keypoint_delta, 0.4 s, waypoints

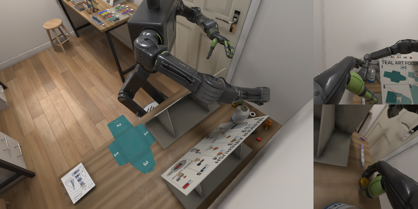R 375 805 576, 0 100 0, -18 0 98, 24, tips 15 26 125, 24 65 125, 6 66 125, -10 40 66, -21 39 59. L 274 594 742, -24 56 -79, -70 46 54, 96, tips 15 12 123, 21 -106 124, 4 -106 125, -13 -107 122, -28 -104 102. Base. Camera 825, -7 80 60, 100 9 0

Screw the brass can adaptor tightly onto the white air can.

R500454499499501517505500486t501511497i499494499m500495498r500500496l501500496 Li500500500m500500500l500500500 B500500500
